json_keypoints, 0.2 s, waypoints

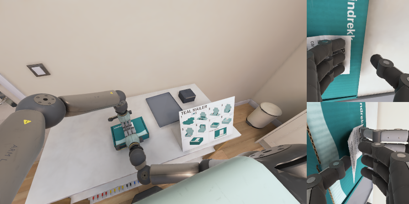R 518 -5 915, 88 5 -48, 48 3 88, 13, tips 0 -18 145, 23 10 145, 0 13 146, -23 11 146. L 626 6 899, 21 1 -98, 98 6 21, 39, tips 0 29 145, 23 -27 147, 0 -27 147, -23 -28 147. Base. Head -20 47. Camera 127 -27 1598, 64 -23 -73, -34 -94 0
{"right": {"points": [413.0, -11.5, 972.7, 510.1, -5.7, 900.6, 525.9, -4.9, 929.4], "thumb": [0.0, -17.9, 144.5], "index": [23.0, 9.8, 145.4], "middle": [0.0, 12.7, 146.4], "ring": [-23.0, 10.6, 145.5]}, "left": {"points": [601.6, 4.1, 1016.0, 655.1, 7.4, 904.7, 597.8, 4.0, 892.5], "thumb": [0.0, 28.9, 144.9], "index": [23.0, -27.4, 146.9], "middle": [0.0, -27.5, 146.9], "ring": [-23.0, -27.9, 146.7]}, "base": [0.0, 0.0, 0.000], "head": [-0.349, 0.820]}

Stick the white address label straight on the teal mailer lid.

{"right": {"points": [413.3, -11.4, 972.5, 509.0, -5.6, 897.8, 527.5, -4.6, 931.5], "thumb": [0.0, -21.4, 144.5], "index": [23.0, 15.2, 146.4], "middle": [0.0, 15.2, 146.4], "ring": [-23.0, 15.1, 146.4]}, "left": {"points": [600.7, 4.4, 1009.0, 656.7, 7.6, 898.5, 596.4, 4.0, 885.2], "thumb": [0.0, 29.3, 145.0], "index": [23.0, -30.3, 147.4], "middle": [0.0, -29.8, 148.0], "ring": [-23.0, -29.5, 147.1]}, "base": [0.0, -0.1, 0.000]}
